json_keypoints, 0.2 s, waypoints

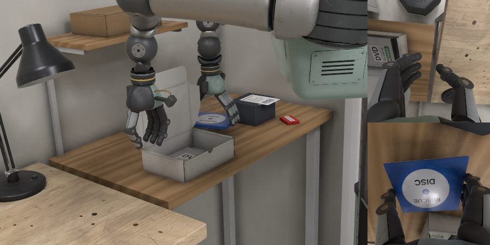R 254 -607 52, 0 0 -100, -92 40 0, 126, tips 0 -80 143, 23 77 145, 0 76 145, -23 77 145. L 433 -193 140, 4 -2 -100, 65 76 1, 30, tips 0 24 145, 23 -23 146, 0 -24 147, -23 -23 147. Base. Camera 300 1106 616, 3 -95 -32, -100 -1 -6
{"right": {"points": [254.7, -607.2, 171.6, 321.4, -636.6, 51.5, 187.6, -577.7, 51.7], "thumb": [0.0, -79.6, 142.7], "index": [23.0, 76.6, 144.9], "middle": [0.0, 76.1, 144.8], "ring": [-23.0, 76.8, 144.5]}, "left": {"points": [428.6, -190.2, 260.2, 449.6, -173.7, 140.5, 416.8, -211.6, 140.0], "thumb": [0.0, 24.2, 144.6], "index": [23.0, -23.0, 146.5], "middle": [0.0, -23.6, 146.7], "ring": [-23.0, -22.9, 146.8]}, "base": [0.0, 0.0, 0.000]}

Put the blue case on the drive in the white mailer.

{"right": {"points": [255.1, -607.4, 181.6, 320.5, -635.4, 61.2, 188.5, -578.8, 62.0], "thumb": [0.0, -63.5, 148.6], "index": [23.0, 68.6, 147.9], "middle": [0.0, 62.4, 149.0], "ring": [-23.0, 70.9, 146.8]}, "left": {"points": [428.4, -189.7, 260.1, 449.6, -172.9, 140.4, 416.9, -211.8, 140.0], "thumb": [0.0, 24.1, 144.6], "index": [23.0, -23.1, 146.4], "middle": [0.0, -23.6, 146.9], "ring": [-23.0, -23.8, 146.5]}, "base": [0.1, 0.0, 0.000]}
